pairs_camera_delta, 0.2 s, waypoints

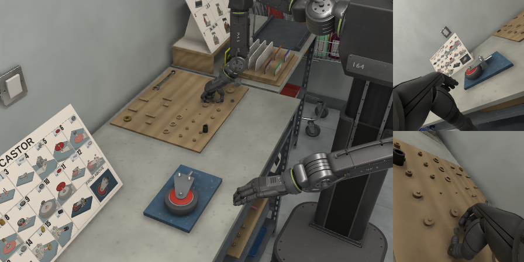R 65 -112 1677, 0 79 61, -100 -1 1, 14, tips 14 21 91, 14 58 91, 5 36 63, -8 33 56, -18 33 50. L 153 188 1104, -29 74 61, 95 30 9, 81, tips 13 10 103, 18 -89 104, 3 -90 105, -11 -90 102, -24 -88 86. Base. Camera 938, 0 -79 -61

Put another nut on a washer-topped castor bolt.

R: position x=+0 y=+1 z=+0 grip=-7 thumb thumb_x=+1 thumb_y=+5 thumb_z=+0 index index_x=+1 index_y=-5 index_z=+0 middle middle_x=+0 middle_y=+0 middle_z=-1 ring ring_x=+0 ring_y=+0 ring_z=-1 little little_x=+0 little_y=+0 little_z=+0 | L: position x=+0 y=+0 z=+0 | base forward=+0 left=+0 turn_left=+0.0
